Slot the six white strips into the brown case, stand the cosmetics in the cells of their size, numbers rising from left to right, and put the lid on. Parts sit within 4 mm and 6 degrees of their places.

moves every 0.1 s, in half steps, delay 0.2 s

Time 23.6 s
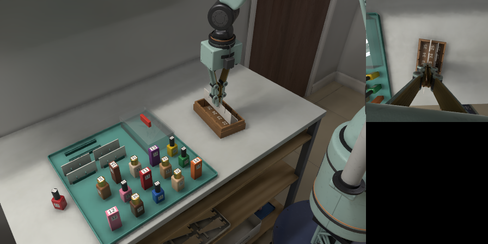C540 R528679500499600502588500547001e587495473

hold
R500502498
R495504497
R497506497
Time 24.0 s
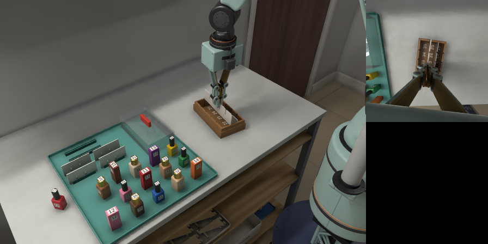C540 R529680499498600502588500547001e587495473

R500506500
R502504500
hold
hold
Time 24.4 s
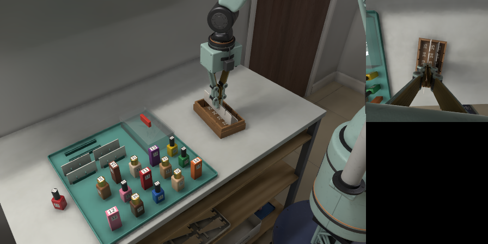C540 R528681499499600502588500547001e586496473

R500508502
R500518502497500497500
R500526502
R500528502
